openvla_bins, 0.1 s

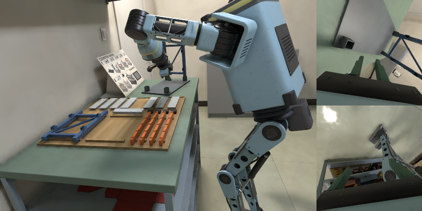R 690 238 1467, -37 93 2, 21 10 -97, 110. L 72 -183 1327, 34 40 85, 5 -91 41, 34. Base. Camera 1271, -10 -93 -36

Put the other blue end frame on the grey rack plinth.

128 128 128 128 128 128 255 128 128 128 128 128 128 78 123 139 128
